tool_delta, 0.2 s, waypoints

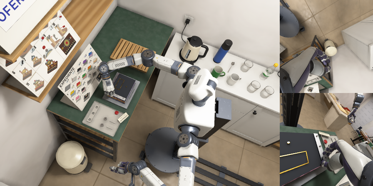R -65 1614 821, -1 100 -4, 37 -3 -93, 20, tips 15 28 124, 24 63 126, 6 63 126, -10 40 66, -22 39 60. L -22 1544 249, -93 31 19, -31 -95 4, 10, tips 15 -34 124, 24 -59 125, 7 -60 125, -10 -40 66, -21 -39 59. Camera 1703, 9 89 45, 100 -10 0

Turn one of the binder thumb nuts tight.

R502501500502497587481t505538483i496480491m499482491r500500495l501501496 L499501500500500500501i500500500m500499500r500500499l500500500
